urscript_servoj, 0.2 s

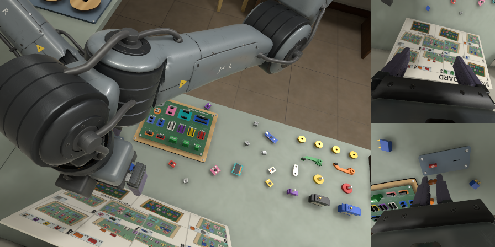R joints 65 31 -120 92 -48 -22 -32, 360 -182 58, 0 0 -100, 0 -100 0, 18. L joints 36 -16 -32 74 16 -113 20, 534 -54 325, 0 0 -100, 0 100 0, 94. Torso joints 625. Base. Camera 595 62 703, -45 -6 -89, -29 95 8
servoj([1.1415, 0.5393, -2.0882, 1.6015, -0.8320, -0.3867, -0.5602]) # right
rq_move(207) # right
servoj([0.6199, -0.2868, -0.5568, 1.2987, 0.2829, -1.9807, 0.3499]) # left
rq_move(0) # left
set_torso([0.625])
set_base([0.000, 0.000, 0.0000])

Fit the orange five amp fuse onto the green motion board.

servoj([1.1183, 0.4312, -2.0589, 1.6251, -0.9043, -0.4421, -0.4277]) # right
rq_move(255) # right
servoj([0.6215, -0.2874, -0.5564, 1.3000, 0.2830, -1.9832, 0.3500]) # left
set_torso([0.624])
set_base([0.000, 0.000, -0.0001])
